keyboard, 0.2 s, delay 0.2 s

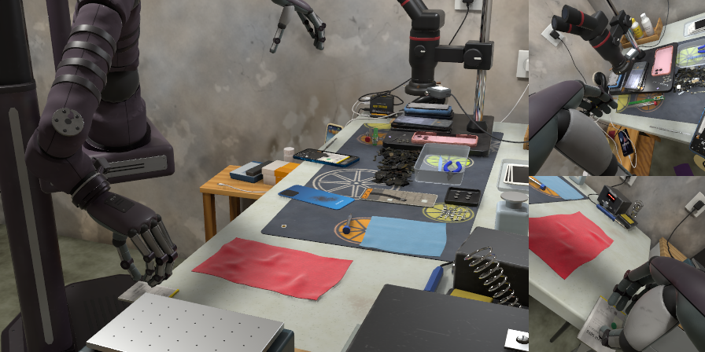R -207 529 1004, 14 99 -2, 93 -14 -34, 30, tips 15 19 140, 21 64 140, 4 64 140, -12 65 136, -27 68 121. L 77 298 1810, 0 100 0, -94 0 -35, 114, tips 15 24 137, 21 -109 141, 4 -109 141, -13 -110 136, -28 -111 118. Camera 564, -1 34 94, 100 3 0

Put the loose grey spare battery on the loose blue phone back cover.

R> a11 r1 w4 k2 q2 l7
